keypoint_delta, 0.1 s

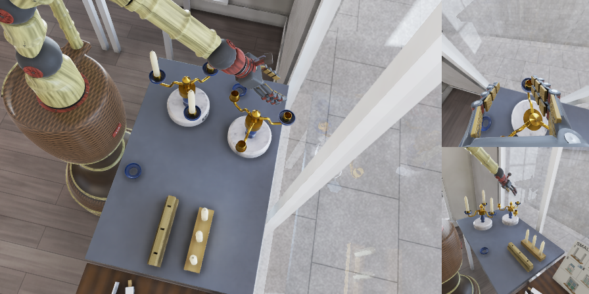R 232 955 626, 70 70 9, 8 4 -100, 78. Camera 1247, 4 92 39, 100 -5 0

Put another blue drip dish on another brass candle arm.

R474482546528480501501489465
